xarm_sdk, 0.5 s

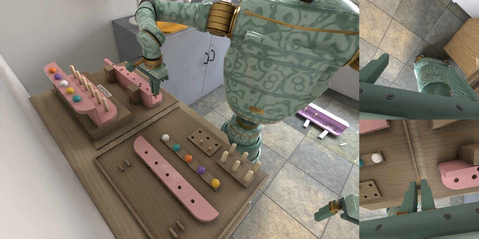R 295 -398 162, 1 1 -100, -36 -93 -2, 8. L 498 278 111, 0 0 -100, 0 -100 0, 110. Base. Camera 797 -83 638, -63 -25 -74, -42 91 5
right.set_servo_cartesian([295.4, -398.0, 162.3, -179.1, -0.3, -21.2])
right.set_gripper_position(65)
left.set_servo_cartesian([497.8, 278.0, 111.2, 179.9, 0.1, 0.0])
left.set_gripper_position(850)
base.move(0.0, 0.0, 0.0)

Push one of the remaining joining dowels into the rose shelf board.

right.set_servo_cartesian([245.7, -512.5, 161.9, -179.7, -0.3, -21.3])
right.set_gripper_position(0)
left.set_servo_cartesian([497.9, 278.1, 111.1, 180.0, 0.1, 0.0])
